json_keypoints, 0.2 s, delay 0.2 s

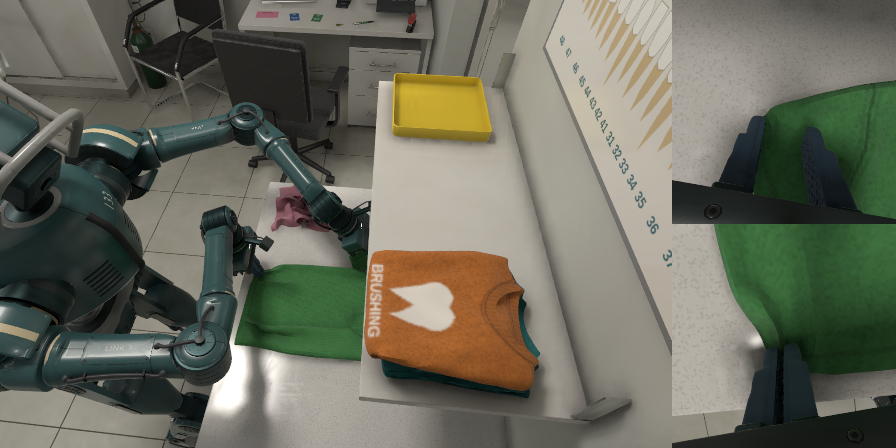R 360 104 927, 26 1 -97, 5 -100 0, 3. L 667 176 943, 64 -1 -77, -4 -100 -1, 30. Base. Camera 593 -430 1813, -4 62 -78, 100 6 0
{"right": {"points": [329.2, 101.8, 1042.5, 359.5, 115.0, 926.6, 360.5, 92.1, 926.5]}, "left": {"points": [589.9, 177.9, 1034.8, 665.6, 151.4, 942.2, 667.5, 201.4, 942.9]}, "base": [0.0, 0.0, 0.000]}

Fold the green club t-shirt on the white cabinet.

{"right": {"points": [330.1, 101.2, 1039.7, 359.9, 113.1, 923.6, 360.9, 91.6, 923.6]}, "left": {"points": [594.9, 178.3, 1041.0, 663.6, 147.0, 943.0, 666.0, 207.0, 943.9]}, "base": [0.2, 0.0, 0.000]}
